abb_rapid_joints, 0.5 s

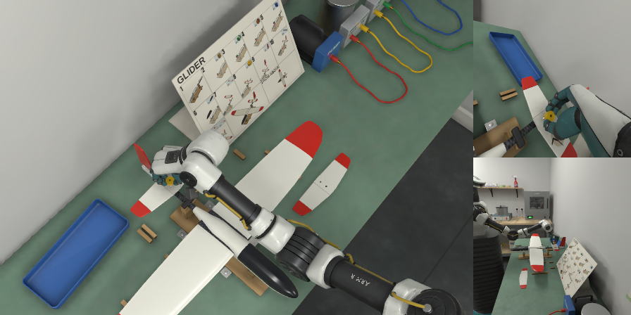R joints 50 10 63 20 -79 -21, 666 -280 145, 0 0 -100, 95 31 0, 15, tips 15 31 124, 24 60 125, 6 62 125, -10 43 56, -22 42 51. Torso joints 417. Base. Camera 288 134 1441, 18 -39 -90, -87 -48 3
MoveAbsJ [50.2,9.5,63.4,20.2,-79.0,-21.2], vmax, fine, tool0;
g_MoveTo 14.9;
Set_thumb [15.3,31.1,124.0];
Set_index [23.7,60.1,124.9];
Set_middle [6.4,61.9,125.0];
Set_ring [-10.2,42.5,55.9];
Set_little [-21.7,41.6,51.2];
Set_torso [417.2];
Set_base [0.0,0.0,0.0];

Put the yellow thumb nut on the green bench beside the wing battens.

MoveAbsJ [51.5,9.6,65.2,20.0,-82.0,-20.3], vmax, fine, tool0;
g_MoveTo 0.1;
Set_thumb [15.6,40.3,121.9];
Set_index [22.8,55.8,123.8];
Set_middle [6.3,57.7,123.0];
Set_ring [-10.3,43.1,55.2];
Set_little [-21.3,41.6,51.6];
Set_base [-0.1,0.1,0.0];
